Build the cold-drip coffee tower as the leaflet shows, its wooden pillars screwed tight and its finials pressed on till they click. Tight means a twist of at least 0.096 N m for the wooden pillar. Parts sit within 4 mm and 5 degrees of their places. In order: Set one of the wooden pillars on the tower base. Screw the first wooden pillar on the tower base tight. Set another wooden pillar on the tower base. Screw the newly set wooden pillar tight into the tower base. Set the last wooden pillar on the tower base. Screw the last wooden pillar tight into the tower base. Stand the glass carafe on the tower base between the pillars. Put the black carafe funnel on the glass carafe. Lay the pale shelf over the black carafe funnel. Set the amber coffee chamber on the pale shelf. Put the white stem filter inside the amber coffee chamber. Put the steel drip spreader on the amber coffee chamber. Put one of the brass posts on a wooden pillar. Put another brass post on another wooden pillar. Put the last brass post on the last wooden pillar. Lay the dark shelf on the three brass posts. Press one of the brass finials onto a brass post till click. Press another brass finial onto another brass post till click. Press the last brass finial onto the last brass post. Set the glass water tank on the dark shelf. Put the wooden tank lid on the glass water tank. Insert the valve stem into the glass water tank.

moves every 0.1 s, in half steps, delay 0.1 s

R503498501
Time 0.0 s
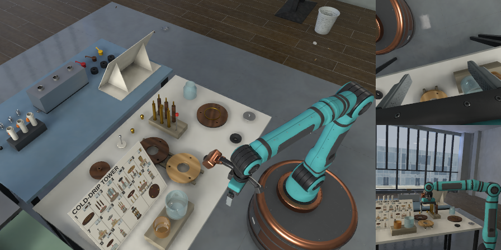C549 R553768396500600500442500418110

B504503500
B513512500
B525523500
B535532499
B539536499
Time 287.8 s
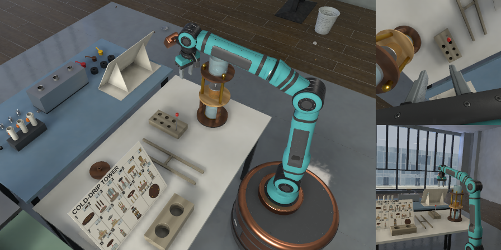C549 R497733529492599509427501432042

R395564435504450509500
R395562435504450509500
R395562435504450509500
R395562435504450509500
R395564435501450509500
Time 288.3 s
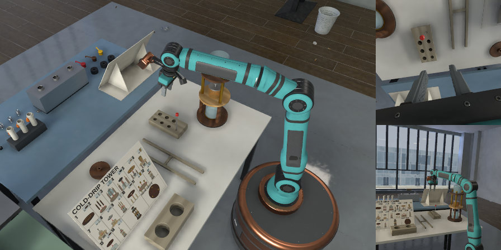C549 R473747515484598508458501409042

R397562434501450509500
R397562434499450510500
R397562434499450510500
R397562434499448510500
R397562434499448510500
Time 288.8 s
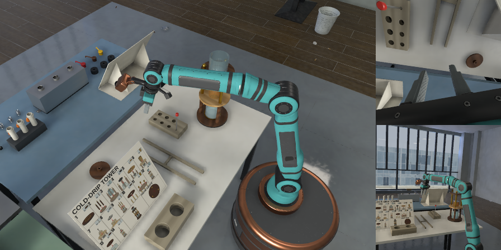C549 R450761500476597502495500400042

R397562434498450511500
R397562434498450511500
R397562434497450509500
R399564432497450509500
R400564434494450509500
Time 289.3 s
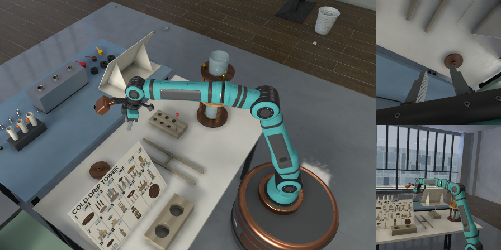C549 R427775485472595490533500406042

R401566433494450509500
R402570435494450509500
R405574435494450509500
R409578438493450507500
R416586440493452507500
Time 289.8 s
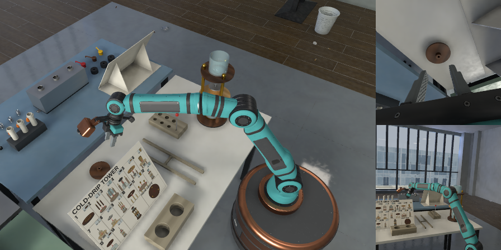C549 R406791471473593476566500425042

R422592446494458506500
R438594457496468505500
R453588468495478503500
R472570480497486502500
R486550490
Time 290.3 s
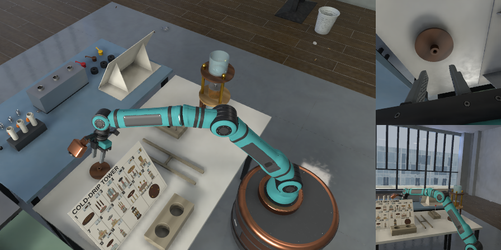C549 R392812462477592467582500443042

R497526495
hold
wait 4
R504494502
hold
hold
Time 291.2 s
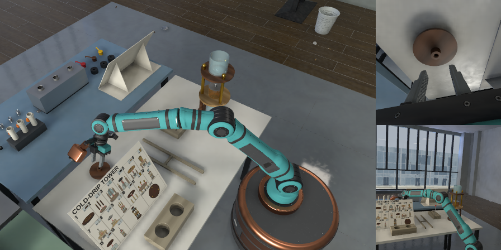C549 R391815461477591467583500444042

hold
hold
R504516502
R504536502
R502552503
R501550502
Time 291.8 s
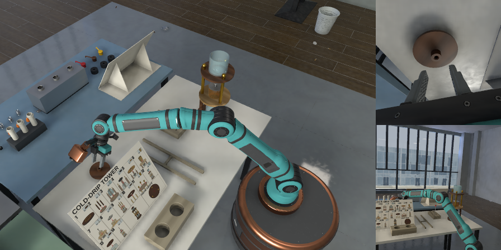C549 R392819462477591467583500444042

R503540501
R503528501
R503520501
R503516501
R503510501
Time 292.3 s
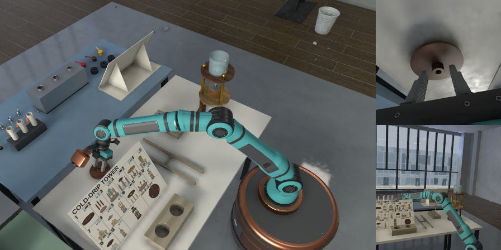C549 R392827462477591467583500444042

hold
hold
R503496501500500500469
hold
hold
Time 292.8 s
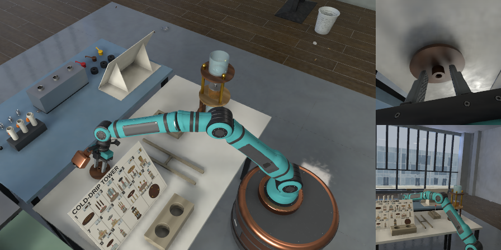C549 R392829462477591467583500444024

hold
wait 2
R508474505
R518450512
R539422527
R562410541
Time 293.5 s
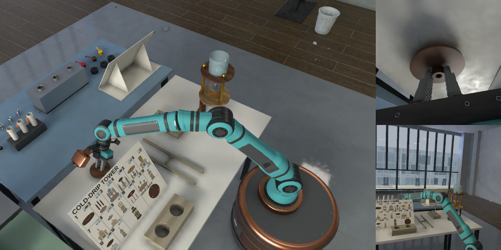C549 R393824463477591467583500444023

R578408554
R584408560500502500500
R587412560
R590416561
R590418561500502500500
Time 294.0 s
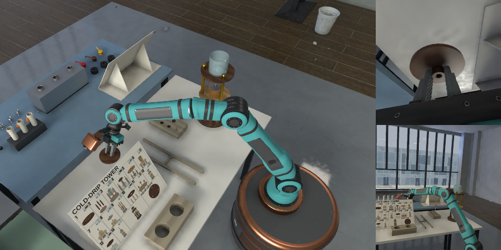C549 R410805475477591467582500443023

R591418562500504500500
R591418562
R591420562
R591420562499502498500
R591420562
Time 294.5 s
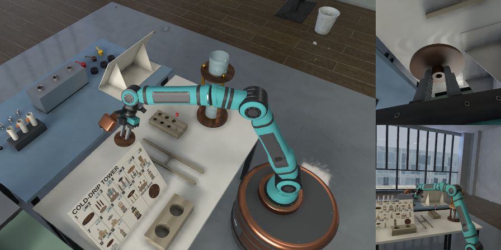C549 R429788488476591467581500441023

R592420564500502500500
R591420562502502499500
R591420562502504499500
R591422562
R591422562
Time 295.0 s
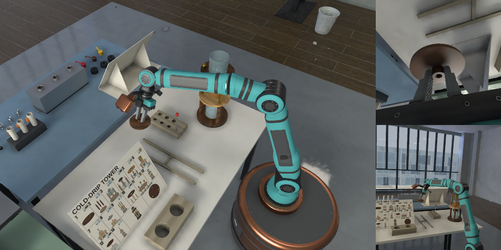C549 R449771502475591467580500440023

R592420564500502500500
R591420562
R591420562500504500500
R591420562
R591420562
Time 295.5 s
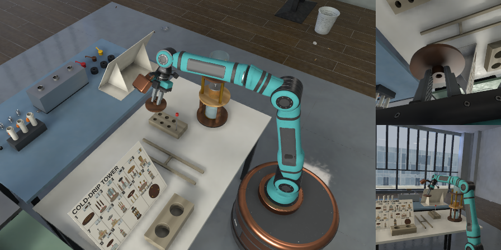C549 R469754516474591468578500438023

R591422562502502499500
R591422562
R591422562
R591422562499502498500
R591422562499504498500
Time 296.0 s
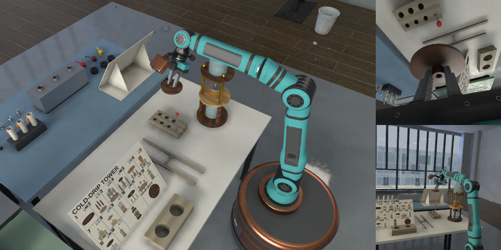C549 R488738530474591468578500437023

R591422562
R591422562
R591420562502502499500
R592424564
R594426563502502499500
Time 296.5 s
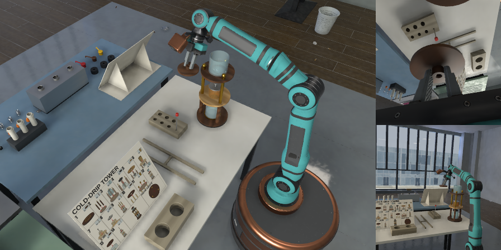C549 R508721544474591469576500435023

R596430564500502500500
R600434561500502500500
R604444561
R606460557502502499500
R599492545
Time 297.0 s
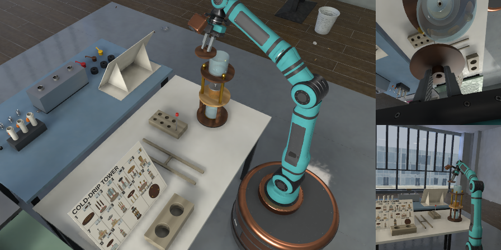C549 R530707557473591469575500434023

R583522529
R554540513
R528538503
R511524498
hold
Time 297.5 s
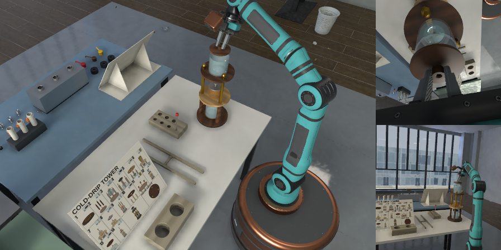C549 R543712563473591470575500434023

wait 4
R501498497
R499498496
hold
hold
R502498496
